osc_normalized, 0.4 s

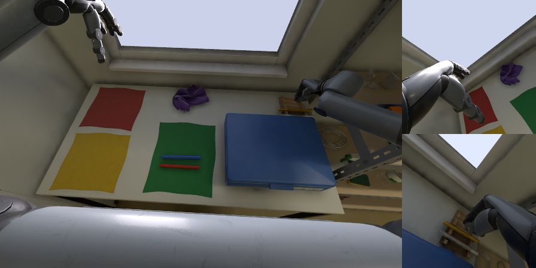R 626 -384 918, 5 0 -100, 100 -3 5, 0, tips 16 43 123, 24 52 125, 6 51 124, -13 51 121. L 541 273 1198, 0 0 -100, -100 0 0, 96, tips 17 13 122, 29 -106 123, 6 -107 125, -18 -107 121. Base. Head 3 60. Camera 116 3 1472, 50 3 -87, 5 -100 0

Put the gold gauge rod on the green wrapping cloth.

[0.049, -0.063, -0.072, -0.002, 0.028, 0.027, 0.64, -0.007, -0.131, 0.024, 0.007, 0.121, 0.022, 0.000, 0.089, 0.011, -0.007, 0.062, 0.001, 0.000, 0.000, 0.000, 0.000, 0.000, 0.000, -1.00, 0.000, 0.000, 0.000, 0.000, 0.000, 0.000, 0.000, 0.000, 0.000, 0.000, 0.000, 0.000, 0.000, 0.000, 0.000, 0.000, 0.000]
